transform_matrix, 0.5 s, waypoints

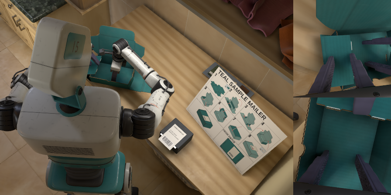R 513 -66 17, 2 17 -98, 99 -11 0, 63. L 537 46 81, 9 -35 -93, -11 -93 34, 37. Base. Camera -417 -262 1430, 49 1 -87, 6 -100 2
right matrix: 0.109 0.994 0.024 0.513 0.978 -0.112 0.174 -0.066 0.175 0.005 -0.985 0.017; gripper: 0.063
left matrix: 0.990 -0.109 0.088 0.537 -0.071 -0.933 -0.352 0.046 0.120 0.342 -0.932 0.081; gripper: 0.037
base: 0.000 0.000 0.000

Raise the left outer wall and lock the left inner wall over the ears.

right matrix: 0.112 0.994 0.019 0.516 0.978 -0.113 0.175 -0.066 0.176 -0.001 -0.984 0.013; gripper: 0.064
left matrix: 0.990 -0.117 0.072 0.547 -0.102 -0.976 -0.190 0.038 0.093 0.181 -0.979 0.075; gripper: 0.038
base: 0.000 0.000 -0.001
